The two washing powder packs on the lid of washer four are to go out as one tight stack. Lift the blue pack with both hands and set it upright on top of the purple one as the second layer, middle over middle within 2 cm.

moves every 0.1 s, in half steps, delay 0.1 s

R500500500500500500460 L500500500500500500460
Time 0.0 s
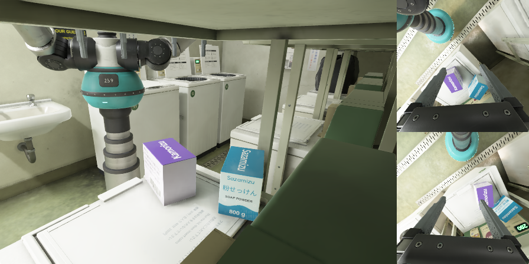C520 R444505395500600501598500521080e378457404 L494504440500600500598500521080e517461500

R501504502501502497460 L498498504497496499460
R502510503500506493460 L494496506494490501460
R505518504501510486460 L493494511489484502460
R508526502501512481460 L491492517483478503460
R512534500503516477460 L496494521480474505460
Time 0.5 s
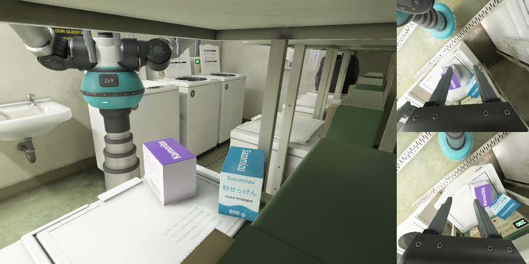C520 R445508396508600501599492515046e375458403 L493503441499600494595502530043e517463503

R519538496503518473460 L504496523478472506461
R524542490505520472500 L513502522476474507500
R531546486506520471500 L521506520476476507500e511574542
R539548480506522471500 L532510516476480507500e494568554
R541550474506522471500 L540516514474482508500e479568563
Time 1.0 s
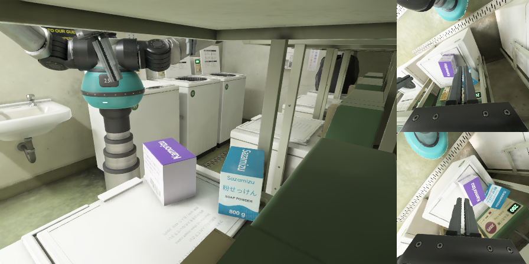C520 R452520393535594501593465494000e364468398 L497503447497595469584519550000e520483518

R546552468507522473500 L547524510474486508500e471572565
R552552463507522473500 L554528501474488508500
R557550458509522472500e508538482 L559534491475490505500
R559550454509522472500 L562542483475492505500
R563550449509522472500e510524490 L563550473475494505500e476562526
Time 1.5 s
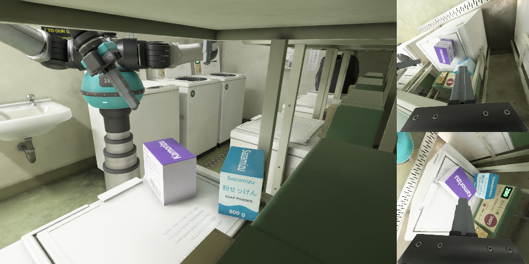C520 R467535382558581498578444472000e365479393 L511512446495584447577537552000e511501533

R567548447509522472500e528552481 L563558461474494503500e481558516
R568544446508522474500e535566480 L559564450474492499500e483548510
R562542448509520476500e536558486 L552566442476492498500
R560536449509518476500e539548491 L546570439477492497500
R558530452509518479500e540548493 L539570436478492494500e498514501
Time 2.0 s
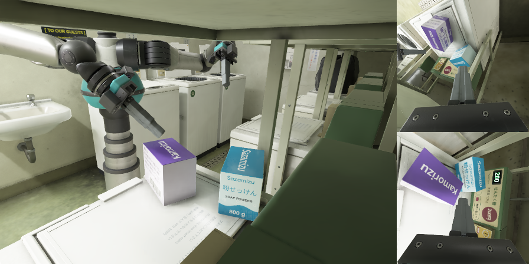C520 R485547368575565492555431453000e375493389 L526530432498570428574549546000e507514535

R553526456508516482500e540548498 L532570431477492492500
R548522459506514483500e535548501 L526572429479490491500
R546520460506514483500 L522572427479490491500
R543518463507512484500 L516572428479490491500
R538516466506510487500 L511566436480490493500e525534463
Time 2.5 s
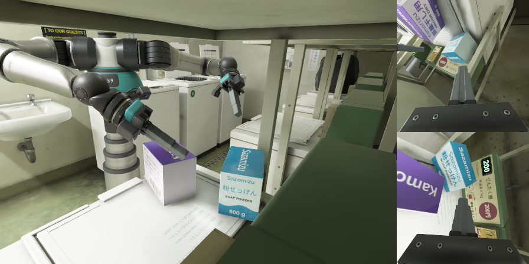C520 R497552358583554486538428442000e384504388 L532547415507554416575553541000e510517532

R531512473503510489500 L506556446484492496500e515550466
R521508481502508492500 L501542458488494495500
R515506487501504495500 L501530469493496495500
R509504492501502497500 L502518483496498498500
hold
